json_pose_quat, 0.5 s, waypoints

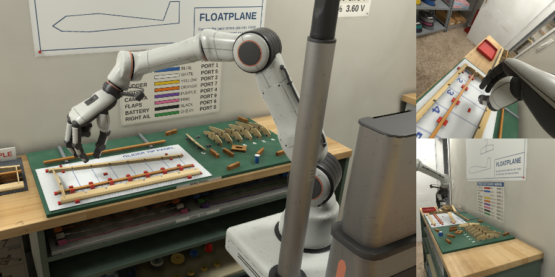R 530 465 101, 3 3 -100, -6 100 3, 16, tips 21 48 176, 34 85 178, 9 85 178, -14 58 92, -31 57 80. Camera -654 720 669, 80 -45 -40, -47 -88 4
{"arm": {"position": [0.530, 0.465, 0.101], "rotation": [0.016, -0.027, 0.999, 0.016], "gripper": 0.016, "thumb": [0.021, 0.048, 0.176], "index": [0.034, 0.085, 0.178], "middle": [0.009, 0.085, 0.178], "ring": [-0.014, 0.058, 0.092], "little": [-0.031, 0.057, 0.080]}}

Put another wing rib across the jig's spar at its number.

{"arm": {"position": [0.587, 0.284, 0.100], "rotation": [0.005, -0.016, 1.000, 0.007], "gripper": 0.015, "thumb": [0.021, 0.048, 0.177], "middle": [0.009, 0.084, 0.178], "ring": [-0.014, 0.057, 0.094], "little": [-0.031, 0.056, 0.084]}}
